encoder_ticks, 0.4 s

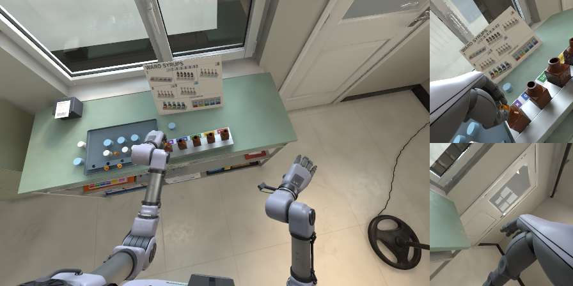R joints -26 7 135 139 58 -140, 390 -304 245, 37 -38 -85, 75 -42 52, 96, tips 15 -12 123, 26 105 124, 5 106 125, -16 106 122, -40 102 103. L joints -2 2 98 -4 -55 9, 490 296 131, 8 1 -100, -99 -12 -8, 9, tips 15 -35 124, 22 -60 125, 5 -58 125, -12 -43 56, -28 -40 51. Torso joints 608. Base. Camera 216 6 916, 36 4 -93, 10 -99 0
1756,2130,3583,3633,2704,460,96,15,-12,123,26,105,124,5,106,125,-16,106,122,-40,102,103,2027,2070,3167,2002,1419,2149,9,15,-35,124,22,-60,125,5,-58,125,-12,-43,56,-28,-40,51,608,0,0,2048

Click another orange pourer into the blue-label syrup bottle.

1756,2130,3582,3632,2703,460,96,15,-12,123,26,105,124,5,106,125,-16,106,122,-40,102,103,2028,2071,3192,2004,1393,2147,22,15,-28,124,22,-66,125,5,-66,125,-12,-40,65,-28,-38,57,609,0,0,2048
